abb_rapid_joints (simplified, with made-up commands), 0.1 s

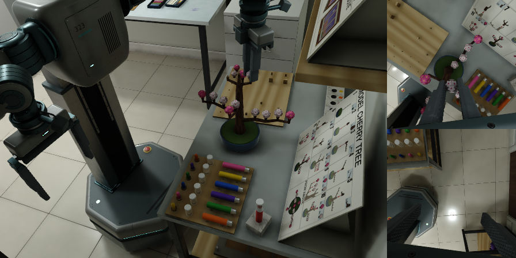R joints 96 80 -75 135 105 -103 57, 383 -399 287, 0 0 -100, 0 -100 0, 128. L joints 111 29 -102 96 109 -87 122, 605 128 299, -3 2 -100, 84 -54 -4, 25. Torso joints 687. Camera 950 -576 868, -46 54 -71, 82 55 -11
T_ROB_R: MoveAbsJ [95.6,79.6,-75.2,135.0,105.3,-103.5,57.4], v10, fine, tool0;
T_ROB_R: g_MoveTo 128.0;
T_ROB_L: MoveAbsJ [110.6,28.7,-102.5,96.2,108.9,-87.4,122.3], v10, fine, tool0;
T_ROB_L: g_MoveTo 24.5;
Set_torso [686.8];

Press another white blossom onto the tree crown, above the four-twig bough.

T_ROB_R: MoveAbsJ [95.6,79.7,-75.2,135.2,105.3,-103.4,57.4], v10, fine, tool0;
T_ROB_L: MoveAbsJ [111.0,28.6,-102.4,96.5,108.7,-87.7,122.7], v20, fine, tool0;
T_ROB_L: g_MoveTo 0.0;
